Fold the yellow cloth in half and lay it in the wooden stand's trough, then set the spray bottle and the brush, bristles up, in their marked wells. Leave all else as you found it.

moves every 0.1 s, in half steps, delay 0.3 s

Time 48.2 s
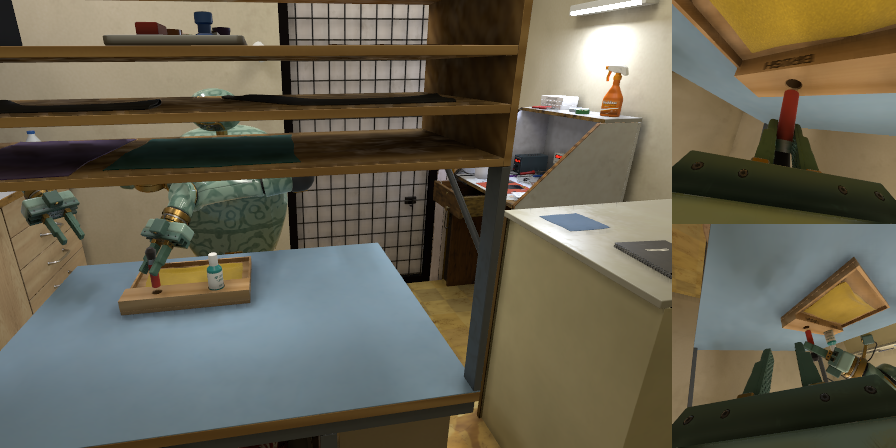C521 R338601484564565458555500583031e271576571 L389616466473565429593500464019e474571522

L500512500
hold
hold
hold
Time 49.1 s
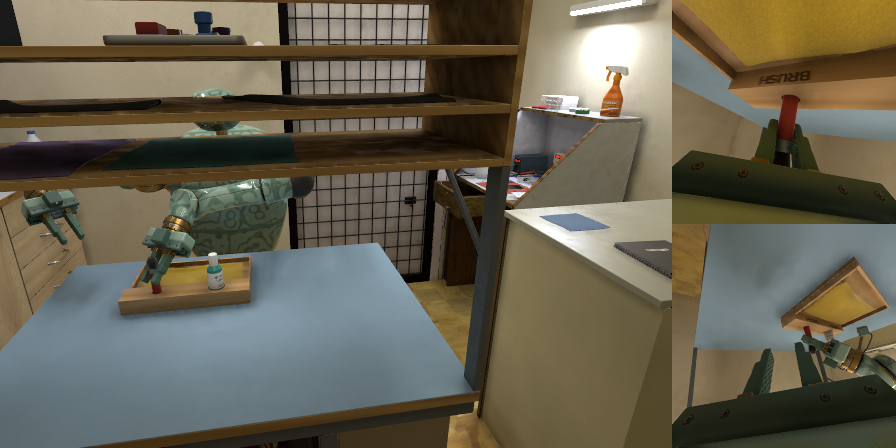C521 R338601484564565458555500583031e271576571 L389622466473564428593500464019e474575521

L500502500
hold
hold
hold
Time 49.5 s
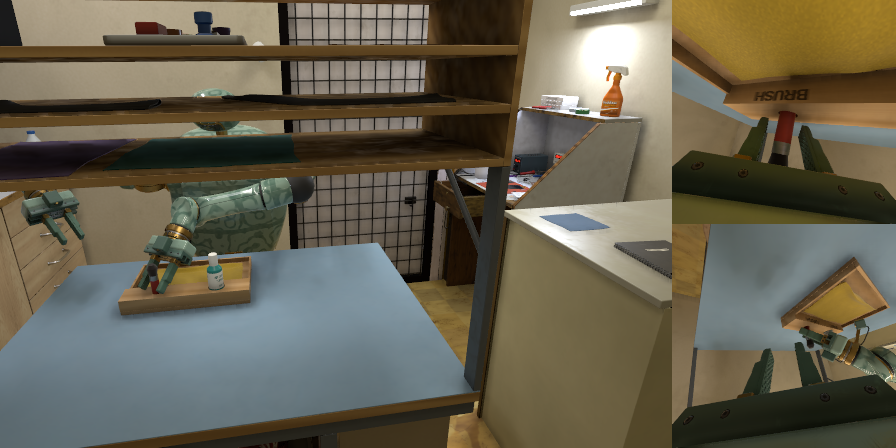C521 R338601484564565458555500583031e271576571 L389625466473564428593500464043e474578521

hold
L506490518
L514482534e520478503
L518470548e526468505
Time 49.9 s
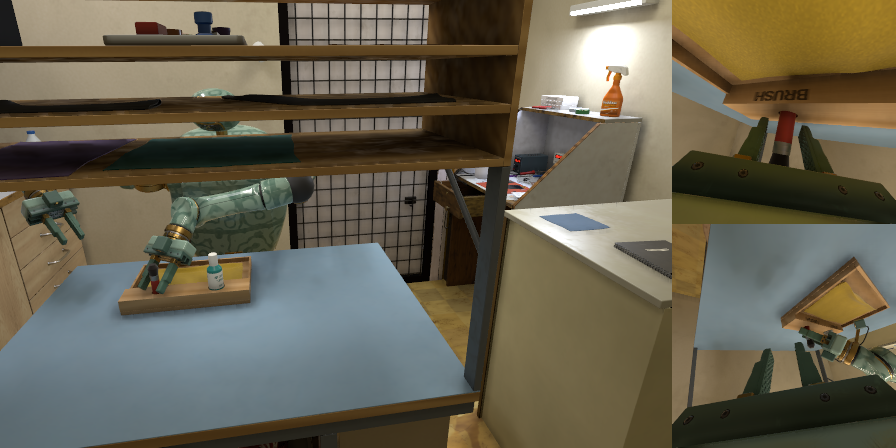C521 R338601484564565458555500583031e271576571 L389625466473564429593500464043e474578521

L519460553500500500513e525462507
L517442546
L512426533501500498521
L506418518
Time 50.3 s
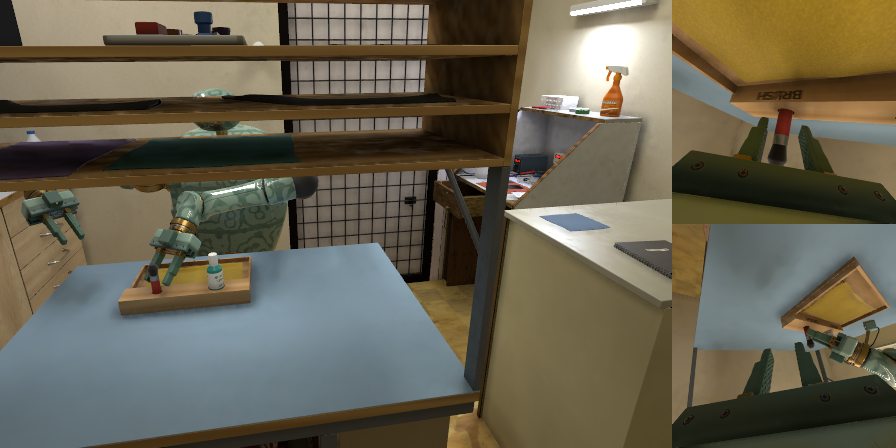C521 R338601484564565458555500583031e271576571 L392621473473564428593500464043e479572522

L502420507500500500506
L500434500
L500456500
L499476502
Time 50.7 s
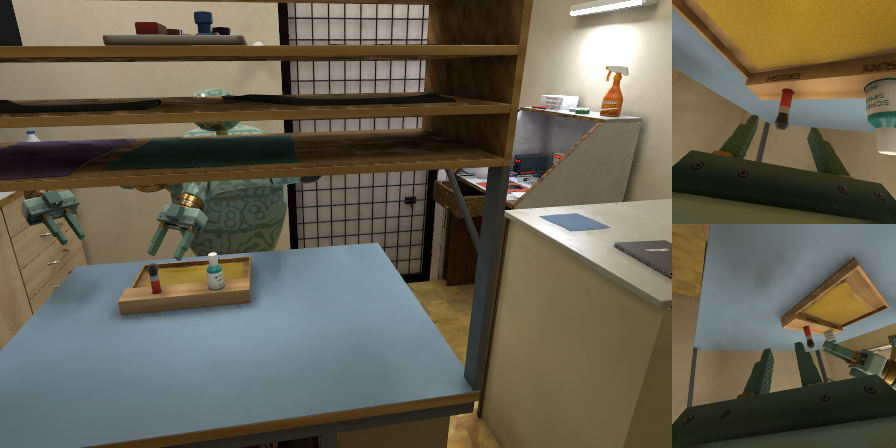C521 R338600484564565458555500583031e271576571 L394607479473565429593500464069e481563524

hold
hold
hold
hold
